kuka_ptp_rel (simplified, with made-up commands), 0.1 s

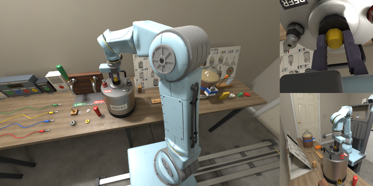R joints -16 17 14 91 -30 86 -167, 482 211 280, 0 -1 -100, 12 99 -1, 23. Torso joints 396. Camera 18 169 633, 67 -13 -73, -19 -98 0

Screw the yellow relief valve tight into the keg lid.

PTP_REL {A1 -0.79, A2 -0.16, A3 -1.00, A4 0.17, A5 0.39, A6 -0.06, A7 6.46}
GRIP(0.3)
